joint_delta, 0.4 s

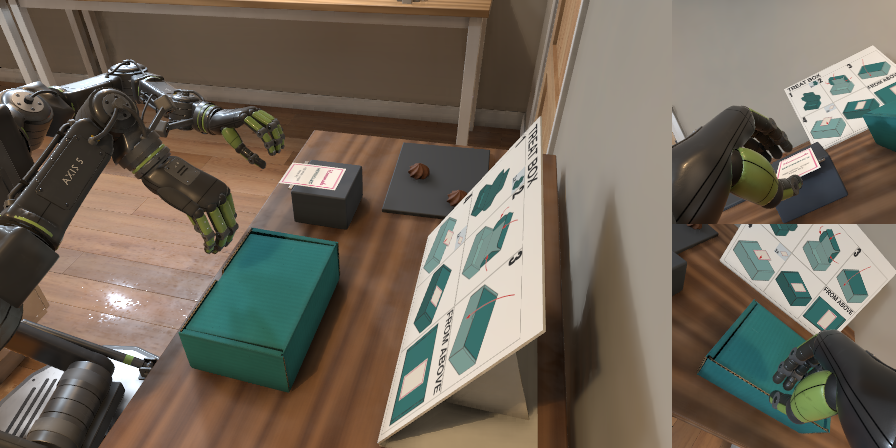R joints 101 24 -77 102 64 -104 82, 507 -65 137, 4 -1 -100, 98 -20 4, 7, tips 15 36 124, 21 58 125, 4 58 125, -12 59 122, -27 61 109. L joints 51 75 -53 126 8 -24 83, 527 212 111, 66 -41 -63, -63 13 -76, 28, tips 15 -25 125, 21 -68 125, 4 -68 125, -12 -69 122, -27 -71 109. Torso joints 225. Base. Camera 770 -661 636, -10 78 -62, 99 9 -5

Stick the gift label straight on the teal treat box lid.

R500501500501500500500501t500500500i500500499m500500500r500500500l500500500 L404409551421293537597490t500494500i500504501m500504501r500505500l500505500
